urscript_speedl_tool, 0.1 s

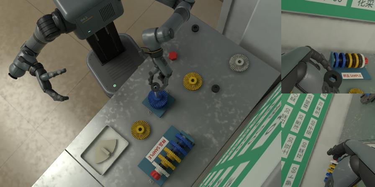R -473 1143 403, 99 -6 -10, -8 34 -94, 96, tips 17 -13 122, 29 106 123, 6 107 125, -18 107 121. L -80 1269 427, -39 74 -56, -87 -9 49, 23, tips 19 -19 124, 26 -71 125, 6 -45 64, -14 -43 56. Base. Camera 1534, -12 95 29, 99 12 0

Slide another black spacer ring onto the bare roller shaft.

speedl(in_tool([0.000, 0.000, 0.000, 0.00, 0.00, 0.00]), a=5) # right
rq_move(0) # right
set_thumb([0.000, 0.000, 0.000]) # right
set_index([0.000, 0.000, 0.000]) # right
set_middle([0.000, 0.000, 0.000]) # right
set_ring([0.000, 0.000, 0.000]) # right
speedl(in_tool([-0.018, 0.006, 0.007, 0.07, 0.01, -0.08]), a=5) # left
rq_move(235) # left
set_thumb([0.000, 0.000, 0.000]) # left
set_index([0.000, 0.000, 0.000]) # left
set_middle([0.000, 0.000, 0.000]) # left
set_ring([0.000, 0.000, 0.000]) # left
set_base([0.000, 0.000, 0.00])
